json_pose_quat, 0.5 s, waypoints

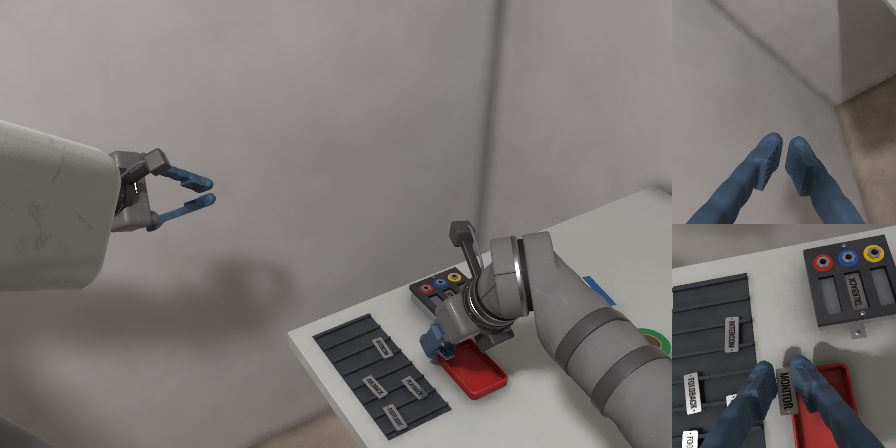R 634 -10 46, 29 46 -84, 84 -54 -1, 14. L 635 371 176, 87 -15 -48, -49 -45 -75, 5. Camera -6 -247 718, 70 43 -58, 49 -87 -5
{"right": {"position": [0.634, -0.010, 0.046], "rotation": [0.140, -0.841, -0.461, -0.246], "gripper": 0.014}, "left": {"position": [0.635, 0.371, 0.176], "rotation": [0.211, -0.713, 0.479, -0.467], "gripper": 0.005}}

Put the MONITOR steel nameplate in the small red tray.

{"right": {"position": [0.648, -0.046, 0.041], "rotation": [0.115, -0.859, -0.446, -0.223], "gripper": 0.012}, "left": {"gripper": 0.007}}
